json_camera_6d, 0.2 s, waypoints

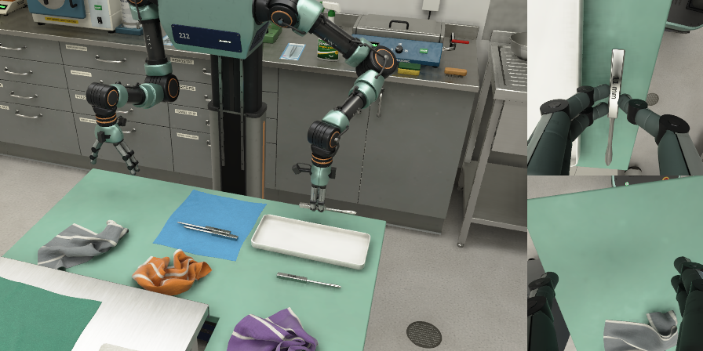R -465 -34 1734, -1 84 55, 94 20 -28, 126, tips 0 -75 146, 12 74 147, -12 74 147. L 163 86 1659, -1 84 55, 21 -53 82, 7, tips 0 11 145, 12 -13 147, -12 -14 146. Base. Camera 1884, 1 -84 -55
{"right": {"position": [-0.465, -0.034, 1.734], "rotation": [0.345, -0.513, 0.786, 0.938, 0.198, -0.283], "gripper": 0.126, "thumb": [0.000, -0.075, 0.146], "index": [0.012, 0.074, 0.147], "middle": [-0.012, 0.074, 0.147]}, "left": {"position": [0.163, 0.086, 1.659], "rotation": [-0.977, -0.127, 0.171, 0.213, -0.532, 0.820], "gripper": 0.007, "thumb": [0.000, 0.011, 0.145], "index": [0.012, -0.013, 0.147], "middle": [-0.012, -0.014, 0.146]}, "base": [0.000, 0.000, 0.000]}

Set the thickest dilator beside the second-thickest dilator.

{"right": {"position": [-0.466, -0.034, 1.734], "rotation": [0.345, -0.513, 0.786, 0.938, 0.198, -0.283], "gripper": 0.126, "thumb": [0.000, -0.075, 0.146], "index": [0.012, 0.074, 0.147], "middle": [-0.012, 0.074, 0.147]}, "left": {"position": [0.153, 0.100, 1.623], "rotation": [-0.977, -0.128, 0.171, 0.213, -0.532, 0.819], "gripper": 0.000, "thumb": [0.000, -0.009, 0.135], "index": [0.012, 0.005, 0.139], "middle": [-0.012, 0.001, 0.140]}, "base": [0.000, 0.000, 0.000]}
